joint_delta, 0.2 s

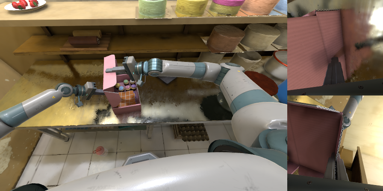R joints 66 37 -80 116 45 -20 110, 602 85 262, 35 90 -24, 0 26 97, 2. L joints 50 51 -70 103 -88 38 -140, 610 131 67, 25 -74 -63, 1 65 -76, 0. Torso joints 764. Base. Head -12 54. Camera 127 -14 659, 57 -12 -81, -20 -98 0

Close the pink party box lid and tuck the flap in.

R403497547466465623489498 L498500501500503498497501 B500500500
